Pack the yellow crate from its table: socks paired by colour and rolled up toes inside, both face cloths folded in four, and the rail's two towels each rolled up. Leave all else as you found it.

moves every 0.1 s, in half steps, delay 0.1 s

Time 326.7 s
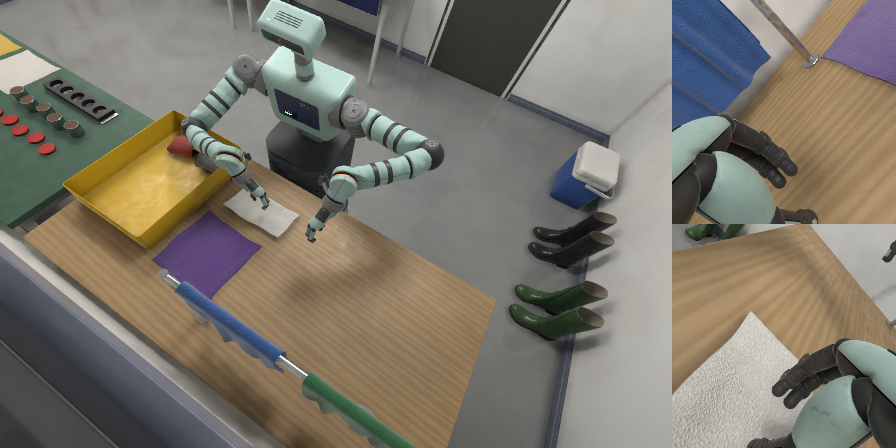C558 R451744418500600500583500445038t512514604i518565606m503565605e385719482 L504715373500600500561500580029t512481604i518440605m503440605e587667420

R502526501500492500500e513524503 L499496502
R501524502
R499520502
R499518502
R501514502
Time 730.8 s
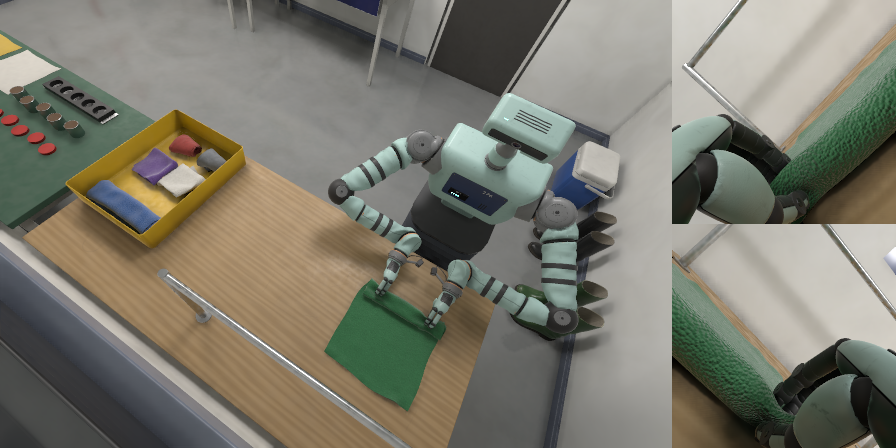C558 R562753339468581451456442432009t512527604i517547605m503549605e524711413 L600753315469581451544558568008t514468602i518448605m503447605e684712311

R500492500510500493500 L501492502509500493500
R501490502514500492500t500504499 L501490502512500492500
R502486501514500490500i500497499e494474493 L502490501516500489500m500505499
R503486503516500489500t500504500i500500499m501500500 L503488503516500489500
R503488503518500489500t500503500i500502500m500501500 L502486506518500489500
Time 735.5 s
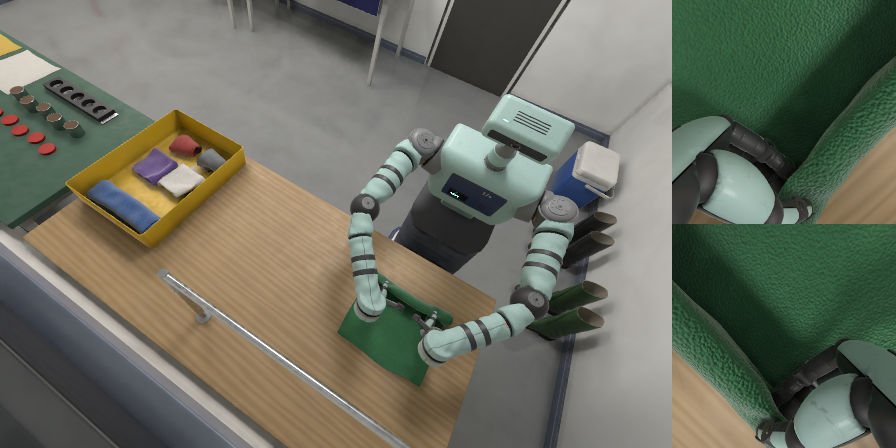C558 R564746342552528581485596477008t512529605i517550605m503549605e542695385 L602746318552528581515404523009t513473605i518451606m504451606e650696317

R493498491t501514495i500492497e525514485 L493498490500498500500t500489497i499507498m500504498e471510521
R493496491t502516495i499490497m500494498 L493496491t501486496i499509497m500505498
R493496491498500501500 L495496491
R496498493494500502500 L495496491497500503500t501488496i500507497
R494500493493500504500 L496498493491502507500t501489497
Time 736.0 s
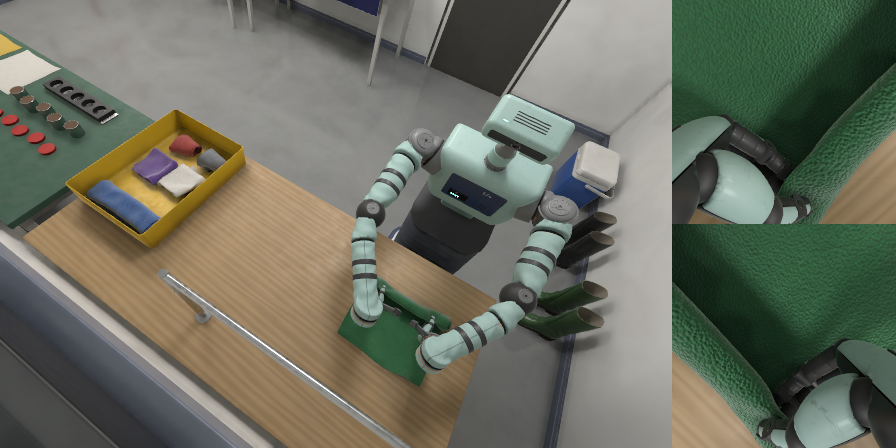C558 R562746338552529580485596476006t512530605i517549605m503548605e546696382 L599746314551528581515404523006t513471605i518452606m503452605e644696320

R494500493491500507500t501513496i500492497 L496500493490502507500t501490497i500506498m500503499
R496502493490500507500t501511496i500493497m500495498 L496504493490500507500t501491497
R494504493491500507500t501509497i500494498m500496498 L496504493491500505500i499506498
R495504495493500506500t501508497i500494498 L498504494493500504500t500492498
R497504497493500504500t501507498m500496499 L499502498493500504500
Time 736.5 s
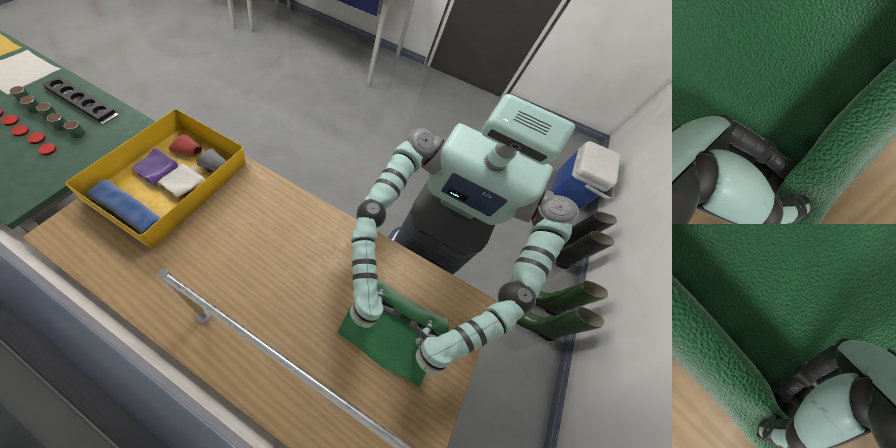C558 R560748335550537578480593469006t512530605i517549606m503549606e546696382 L597747311550537578520407531007t513471604i518452606m503452606e644696320

R499502498495500504500t501508498i500494498 L502502499495500504500t500493498
Rt501509497i500493498 L502500501i500506498
Ri500494498m501496498 Li500505498
Rt501508498
Ri500495498 Lt500494498
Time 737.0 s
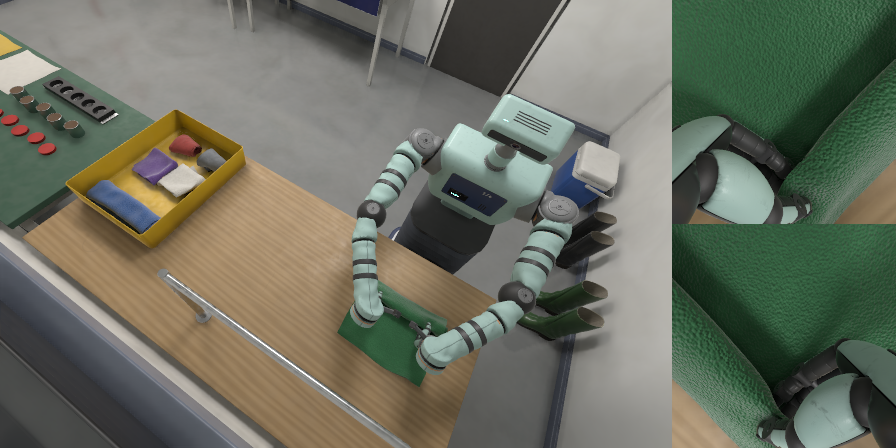C558 R559749334549540577478591466007t513530605i518549606m504549606e546696382 L597749310550540577522408534007t513471604i518451606m503452606e644697320

Lt500493498
Li499506498
Lt501491498i499507498
R502496506t500507498 L506496507
hold
Lt501492498
Lt501494498i500506498
Lt500495499i500505499
R503496503496500501500t500506498m500497498 L503496503497500503500m500503499
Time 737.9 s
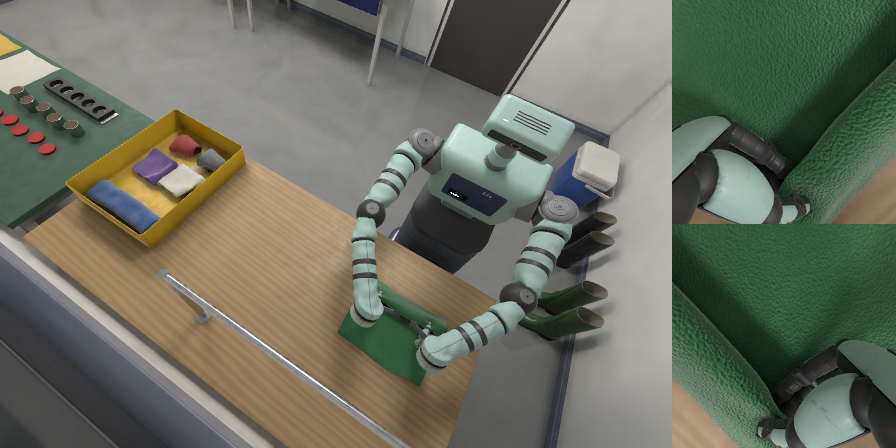C558 R559749334549540577478591466007t513530605i518549606m504549606e546696382 L597749310550540577522408534007t513471605i518452606m503452606e645697319

R503496503491500505500t500504499i499497499m500498499 L503496503493500506500t500496499i500503499m500502499
R503496503488500508500t500500499i500500499m500500499 L503496503488500508500t500499499i500499499m500499499
R501496504484500511500t500499500i500501500m500501500 L503496503484500511500t500500499m501498499
R501498504480500512500t500497500i500502500m500503499 L502496501481500514500t500502499i500497499m501497499
R501498504479500512500t500497500i500502500 L501496502479500514500m501497499
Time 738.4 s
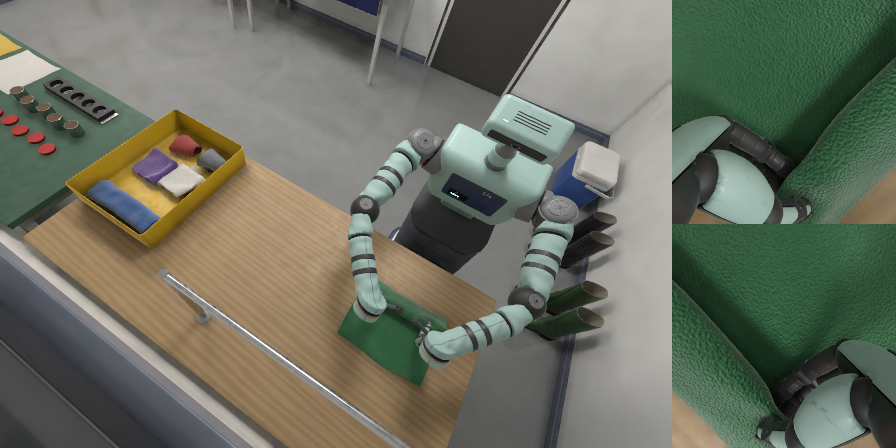C558 R559749334546552572472586456010t513528605i518551605m504551606e538696388 L597749310547551572528414543010t513472605i518449606m503449606e654696314

R502498501479502512500t500495500i500504500m500504499 L501498502479500514500t500504500i500496499m500496499
R502498501481502514500t500497500i500502500m500502500 L502498501479500514500m500497500
R501498502479500514500t500497500i500503500m500503500 L502498501479500514500t500505500i500496500m500497500
R501496502477500515500 L502498501479498514500t500503500
R501496504477500515500t500496500i500504500m500504500 L501498502478498517500t500503500i500497500m500497500
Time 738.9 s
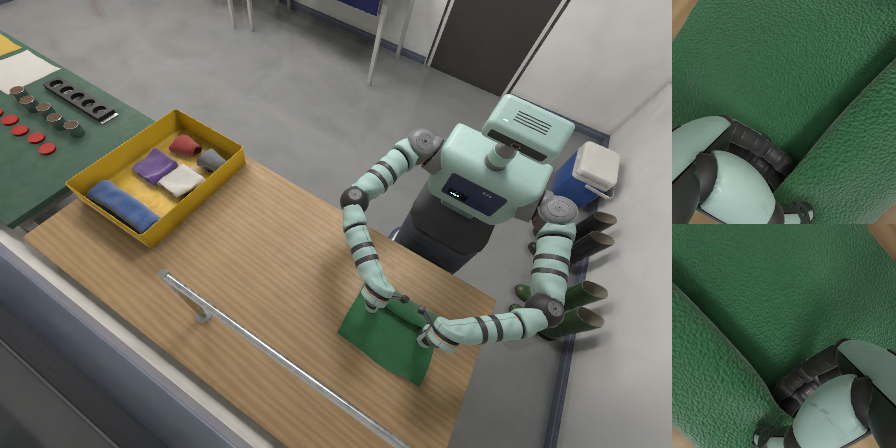C558 R559750334538571559462571440019t513524605i518555605m504555605e531695395 L597750309539571559538429559020t512477604i518444605m504445605e664696310

R501498504477500515500t500497500 L501496502478500517500t500502500i500498500e527512494
R502498501477500515500t500496500i500504500m500504500 L502498501479500514500t500503500i500497500m500496500
R502498501479500514500 L502498501479500514500
R501498502484500511500t500497500i500503500m500503500e493514512 L501498504482500511500t500503500i500497500m500497500
R501498502488500508500 L501498502488500508500
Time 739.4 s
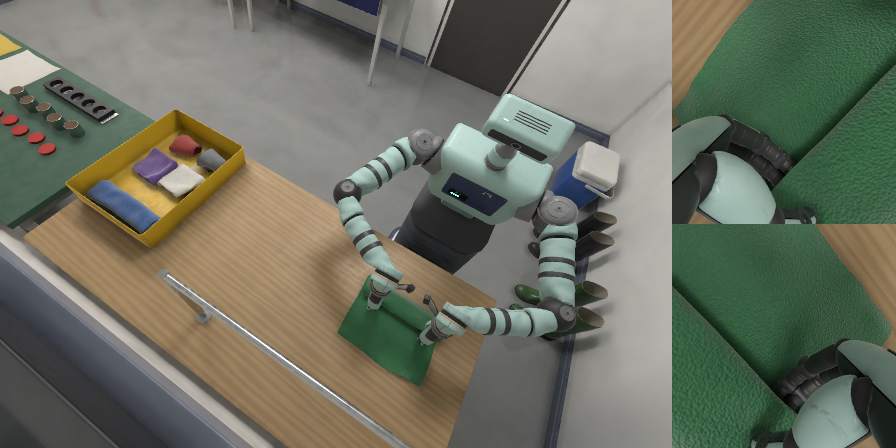C558 R559750333528586543454551427028t512519605i518560605m504560605e527696401 L596751309527586543547449572028t512480604i518441605m504440605e671697309

R501494502490500507500 L501494502491500507500t500502500
R501486502493500504500 L502486501493500506500
R501478504495500504500t500498500i500501500m500501500 L502478501493500504500t501502500i500498500m500498500
R502474501493500506500 L502472501491500505500
R502472501491500507500t500498500i500502500m500502500 L501472502491500505500t500502500i500498500m500498500
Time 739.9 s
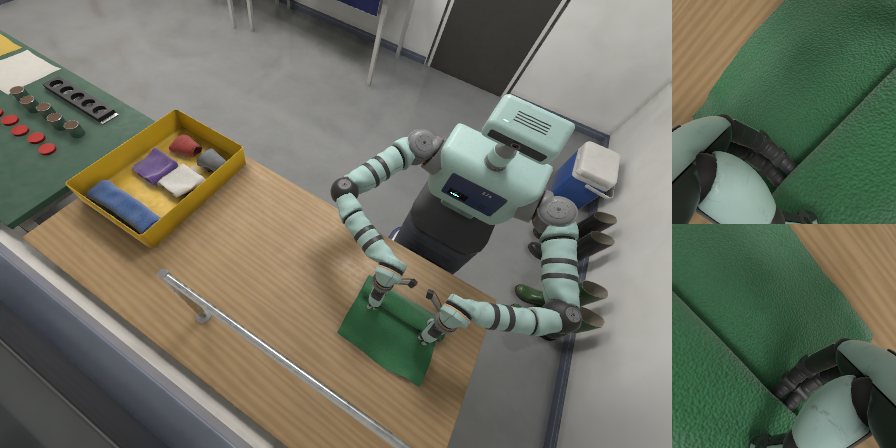C558 R558748333523591535451542424032t512517605i518562606m504562605e525695403 L596748309522591535549458576033t513483604i518438605m504438605e674696308

R501472502489500505500 L501472502491500507500
R501474502490500507500t500498500i500502500m500502500 L501476502491500507500t500502500i500498500m500498500
R501480502491500507500 L501480502490500507500
R499484498491500507500 L499484498490500507500
R496488495490500507500 L496486495490500507500
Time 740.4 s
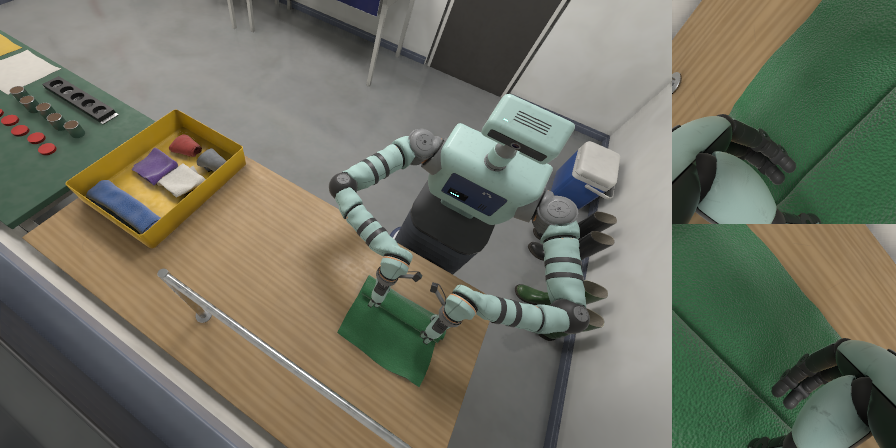C558 R558742333517595527449532420037t512515605i518564606m503564605e523692404 L596742308517595526552469580037t513485604i518436605m504435605e676693307

R493490491488500508500 L493490490490500507500
R489492484488500508500 L489492484488500508500
R485492477488500508500 L486492479488500508500
R482492472488500508500 L482494472488500508500
R478494467488500508500 L478494465488500508500
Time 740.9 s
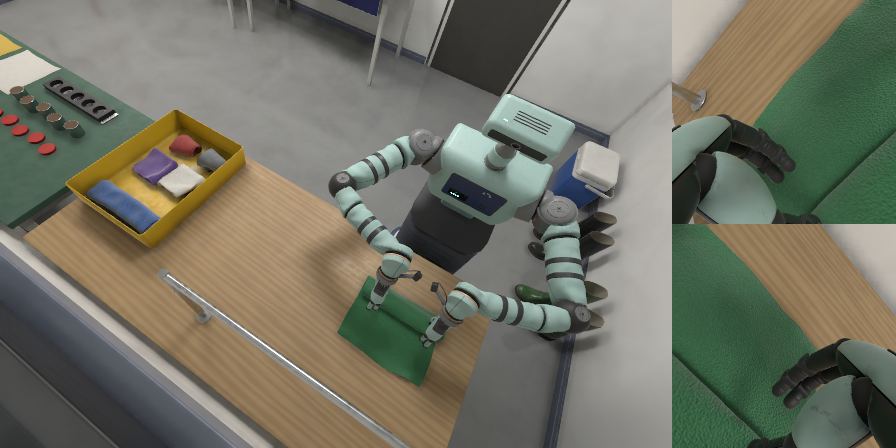C558 R555741328511598517447520418037t512515605i518564606m503564605e523693405 L593740304511598517553480582038t513485604i518435605m504435605e676694307

R475494461488500508500 L475494461488500508500
R474494460490500507500 L475494461488500508500
R475496461490500507500 L475496461490500507500
R478496467490500507500 L478496467491500507500
R482496474491500507500 L482496474491500507500
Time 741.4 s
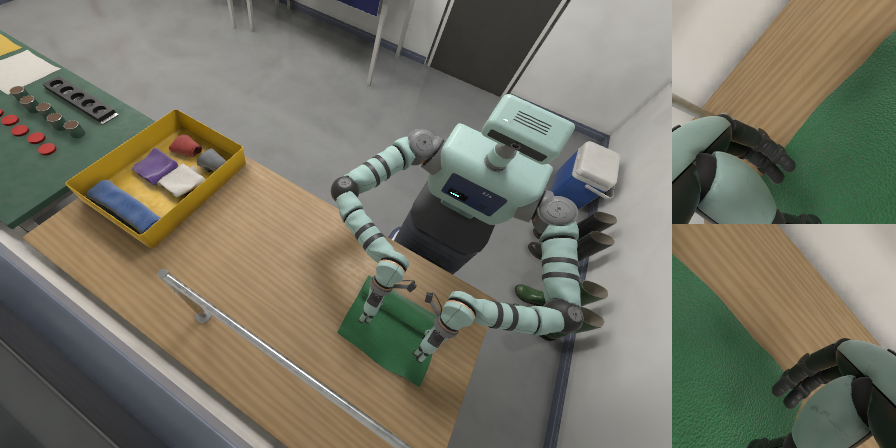C558 R548740317505600507446508416037t512514605i518564606m503564605e526695402 L586740293505600507554492584038t513485604i518435605m504435605e672695308

R487496483 L489496482
hold
R500496500498500501500
hold
hold
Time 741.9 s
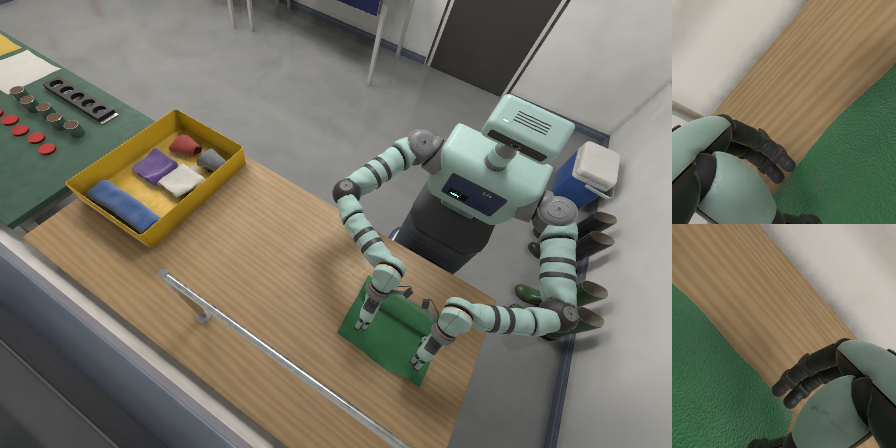C558 R545740313502600503446504416037t512514605i518564606m503564605e527695400 L583740288502600503554496584038t513485604i518435605m504435605e670696309

R503498503
hold
L498498501
hold
L500496500
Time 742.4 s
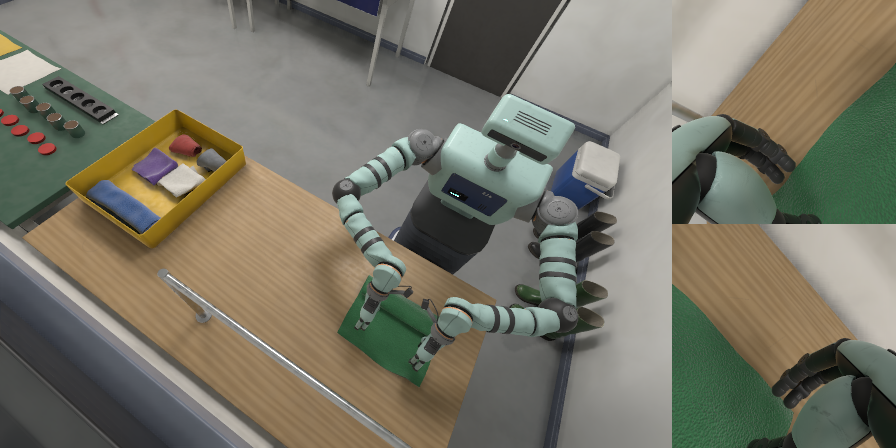C558 R545740313502600503446504416037t512514605i518564606m503564605e527696400 L583740288502600503554496584038t513485604i518435605m504435605e670696309

hold
hold
R496504493 L498504494498500501500
R491512482498500501500 L494512485
R487518475497500503500 L488518479497500503500
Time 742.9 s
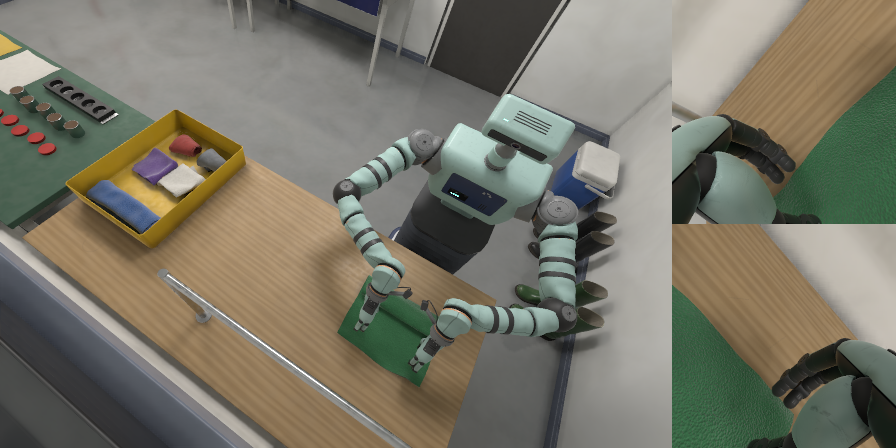C558 R544742311502600503446503416037t512514605i518564606m503564605e528697399 L582741286502600503554497584038t513485604i518435605m504435605e669697309

R484522471497500503500 L487522477
R485524477497500503500 L490524480497500503500
R491522484497500503500 L492522486495500504500
R495520491 L496520493
R497520497 L499520498
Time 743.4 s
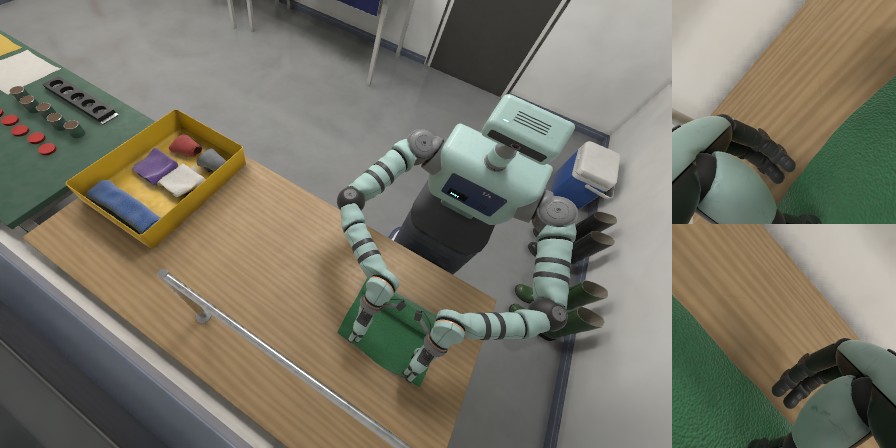C558 R541749304500600501446501416037t512514605i518564606m503564605e531700396 L579749281500600500554500584038t513485604i518435605m504435605e666701311

R498520501 L499520498
R500518500 L498518499
R500512500 L499512502
R501506502 L501508502
R502502501498500501500 L502502501
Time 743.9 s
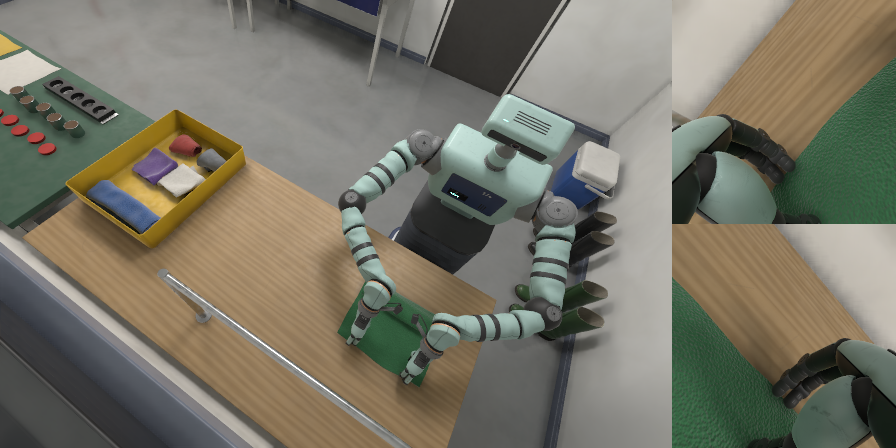C558 R540753304500600500446500416037t512514605i518564606m503564605e532703396 L578754280499600500554501584038t513485604i518435605m504435605e665704312

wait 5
R501496502
hold
hold
R501498502
R501500502 L502500501
R502502501 L502502501
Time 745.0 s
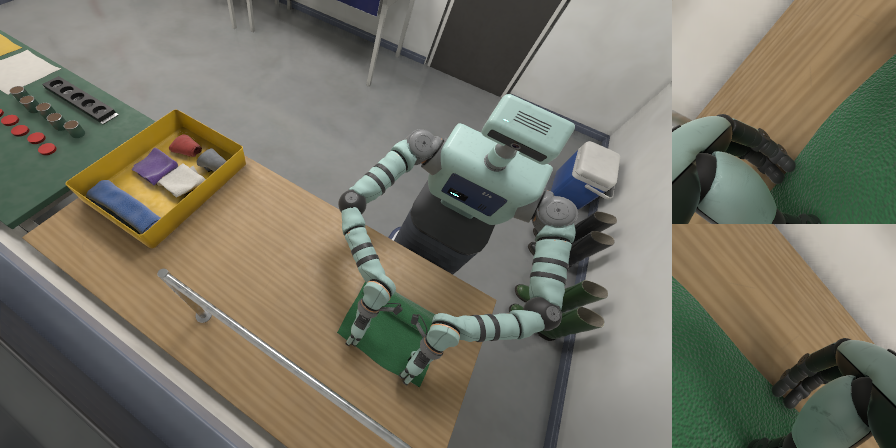C558 R540754304500600500446500416037t512514605i518564606m503564605e532703396 L578754280499600500554501584038t513485604i518435605m504435605e666704312

R502502501 L501502504
R501504502t501502500i500498500m500498500 L501502502t500498500i500502500m500502500
R501504502t501505500i500497500m500499500 L501502502t500496500m500501500
R501504502t501510499i500494499m500497500 Lt501490499i499506500m500503500
Rt501514497i499491498m500496499 Lt501484497i499509499m500505499
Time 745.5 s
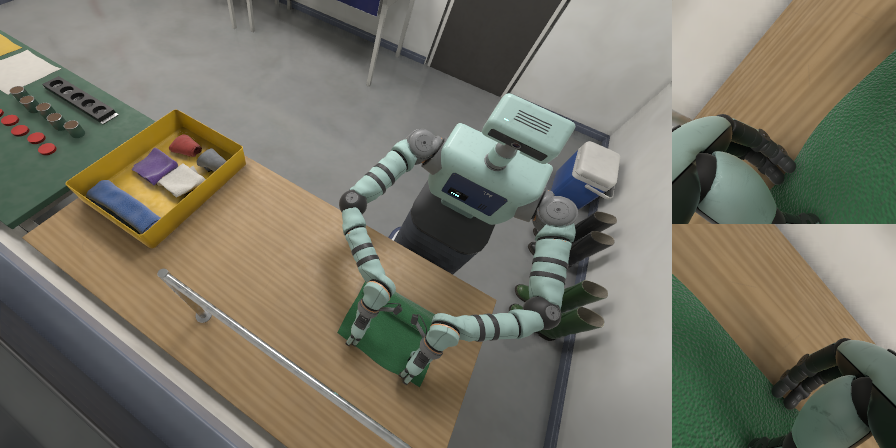C558 R540754304500600499446499416032t512517605i518562605m503563605e533704396 L578754280499600499554501584033t513483604i518437605m504436605e665705312

R501504502t501510498i500493499 L500504500t501484497i499509499m500505499
Rt501504499i500497500 Lt500491498i500506499m500504499
Rt500499501m500499501 Lt500499500m500503500
Rt500497501i500501500 Lt500503501i500501500m500502501
R501504502 Lt500504502i500499501m500501501
Rt500497501 Lt500505502i500498501m500500501
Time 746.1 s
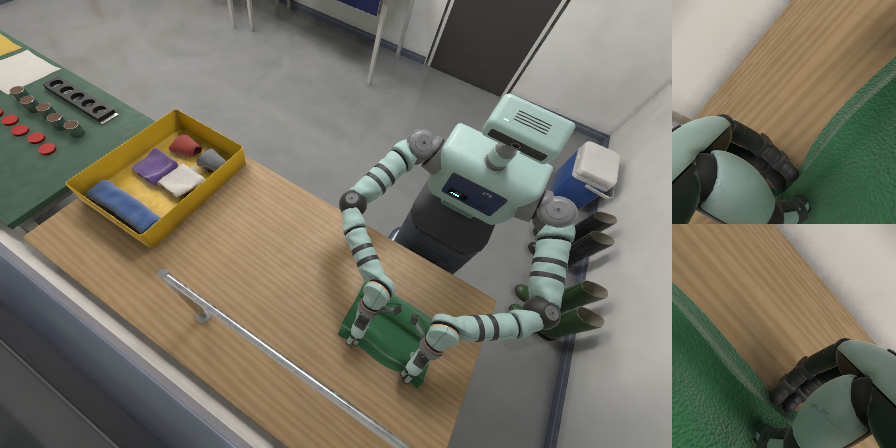C558 R540755303500600499446499416020t513525603i518556604m503559605e533704396 L578755280499600499554501584016t513472603i517445605m504442605e665705312

Ri500501501m500499501 Lt499507502m500501501
Rt500500501m500500501 Lt500502500i500499500m500500501
Rt500506499i500497500m500498500 Lt500497500i500502500m500501500
Rt501513496i500492498m500495498
Rt501513496m500494499 Li500503500
Rt501510497i500493498 Lt501492497i500506498m500504499
Rm500497500 Lt501488496i500508498m500505499
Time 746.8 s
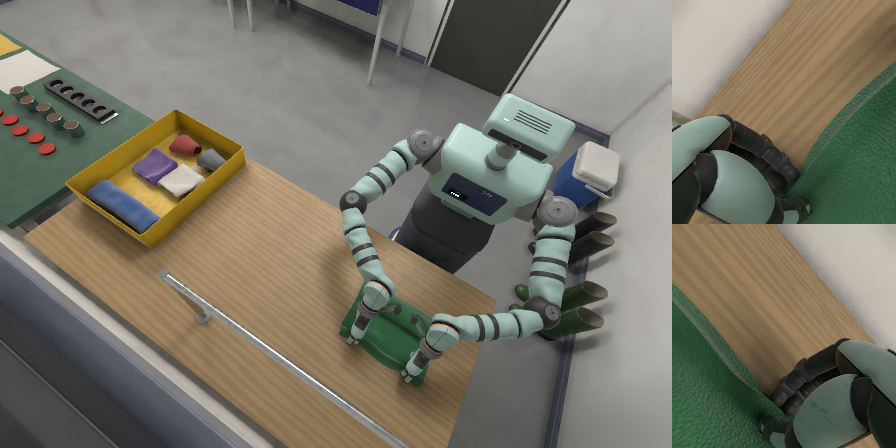C558 R540755303500600499446499416005t514535601i518551603m504554603e533704396 L578755280499600499554501584014t513471603i517447605m504443605e665705312

Rt500505499i499495499 Li500507498m500505499
Rt500506498m500498500
R501504504i500494499m500498500 Lt500493498i500506499m500502500
Rt501507498i500493498m500498500 Lm500502500
Rm500498500 L501502504t500492497i500507498m500502500
Rm500498500 Lm500503500
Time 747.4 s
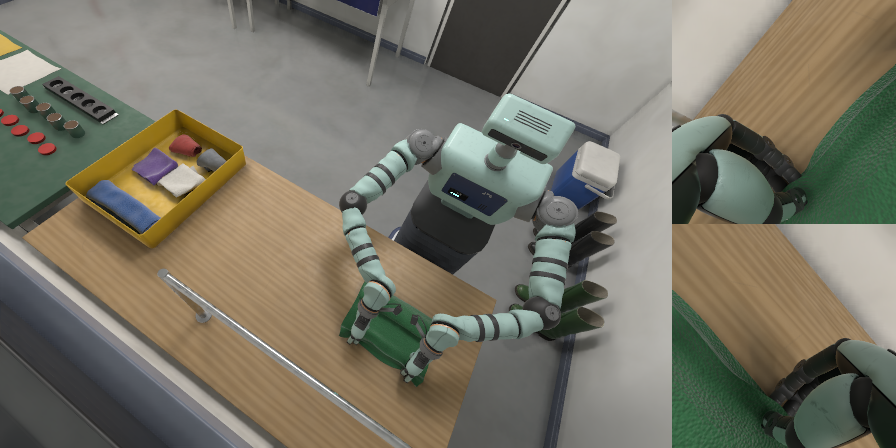C558 R540755303500600499446499416002t514536602i518550604m504551604e533704396 L578755280499600499554501584003t514465602i518451604m504449604e665705312

Rt501508497i500492498m500497500 L501504502t501491497i499507498
hold
R499506502 Li499507498
L502502501t501490496i500508497m500503499
Ri499492497m500498499
L501504502
L501504502
Rt500509497
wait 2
R499504504 L501500502
R499500504502502499500i500491497 L501496502501500498500
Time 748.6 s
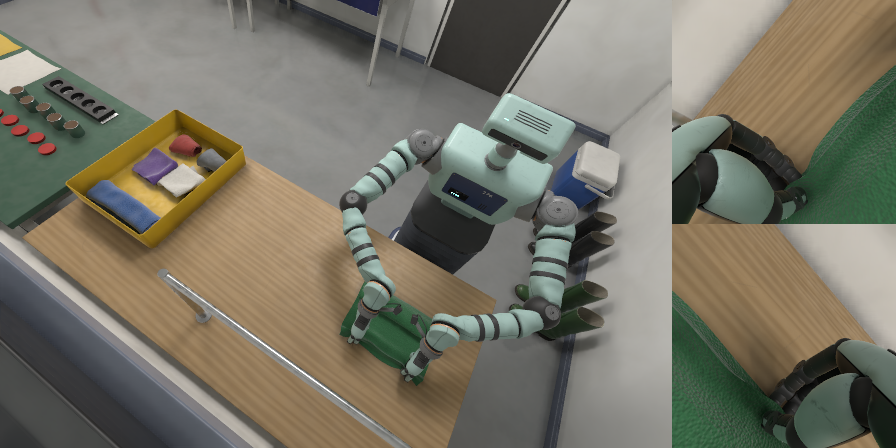C558 R540755304500600499446499416001t514536602i518550604m503550604e533704396 L578755280499600499554501584002t514464602i518451604m504450604e665705312

R500492506 L501490502
R500484508502500499500m500497499 L501482502
R503476510504500499500i499491497 L501474504501500498500
R505470509503500497500t501509496 L504470505503500497500
R507464510503500497500 L506464507505500496500
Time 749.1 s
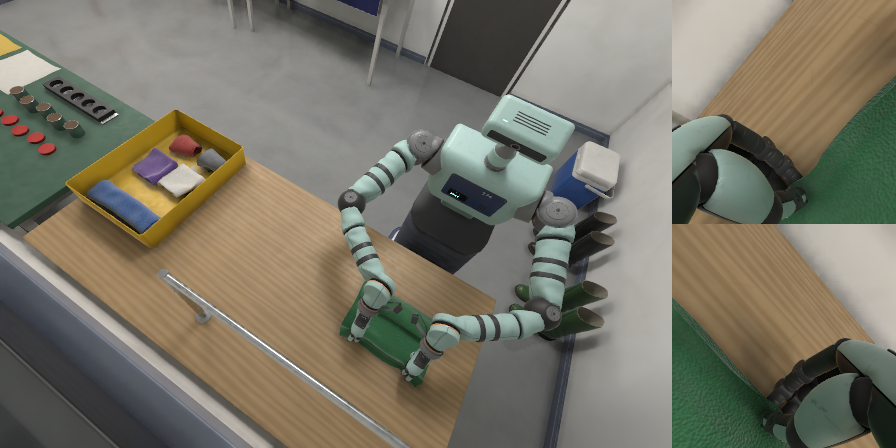C558 R540752305501600502446502416001t514536602i518549604m503549604e532702396 L578751280501600501554499584001t514464602i518451604m504451604e665702311

R507458510505500496500 L507460510505500496500
R508458512507500496500 L510458514505500496500
R511458516505500496500 L511456518505502496500
R514458521t501510496 L514458521
R518458528 L518460528
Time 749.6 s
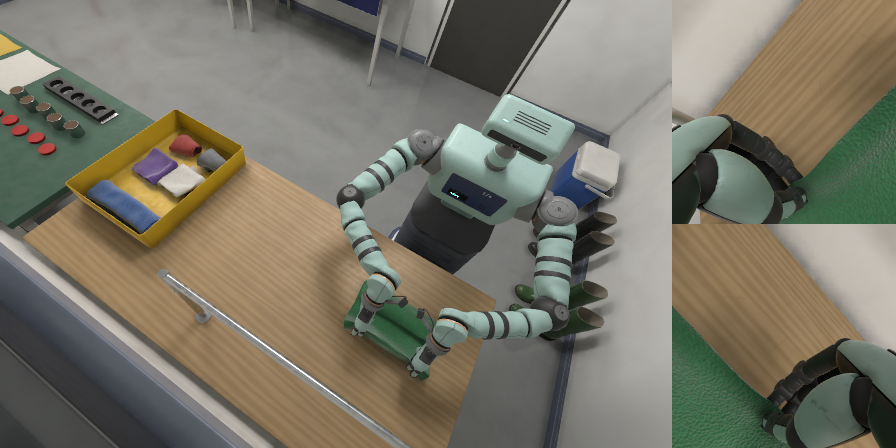C558 R543741308504600505446507416001t514536602i518549604m503549603e529696397 L580741284504600505555494583001t514464602i518451604m504451604e667697310

R525458537501500502500 L525460537500500500500
R529460544499500502500 L529460544499500502500
R532470547498500501500 L532468547
R533478549496500501500 L533478549496500501500
R533490549493500504500 L532488547493500504500
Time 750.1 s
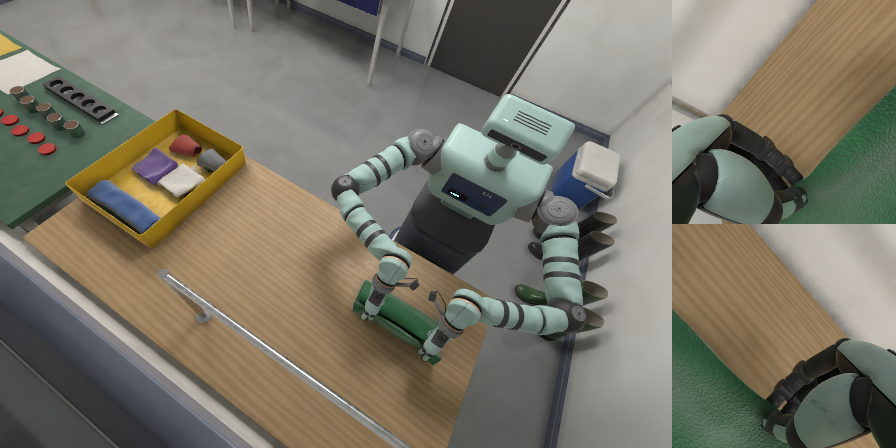C558 R550732319502600503446504416001t514536602i518549604m503549604e524692404 L587731294502600503555496584001t514464602i518451604m504451604e675692307

R530498548490500507500 L530498548490500507500
R530502546490500509500i499491497 L530502548488500508500
R531504545488500510500 L532504547488500508500
R531508543488500508500 L529506544488500508500
R528510542490500507500 L528510540490500507500e515508500
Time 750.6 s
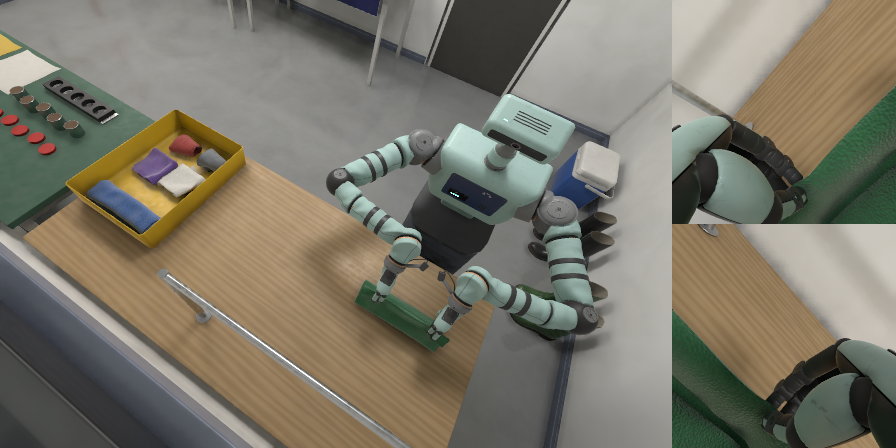C558 R557732330495600493446492416000t513536602i518549605m503549604e521692409 L594731305496600493555508583001t514464602i518451604m504451604e681693307

R526516540490500507500 L526518540490500507500e513512501
R523524537490500507500 L525524537490500507500
R522530533490500507500e504522505 L522530535490500507500
R521534531490500507500 L521534531490498507500
R518532526491500507500 L518532526491500505500
